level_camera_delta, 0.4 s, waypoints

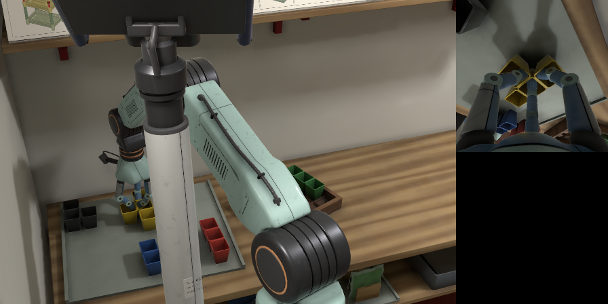R -244 943 1203, 0 100 1, 82 0 57, 10, tips 0 -16 146, 15 9 145, -4 3 145. Base. Camera 996, 0 55 84, 100 1 0

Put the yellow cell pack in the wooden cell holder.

R503457500502498501490t500510495i487492493m511493492 B500500500
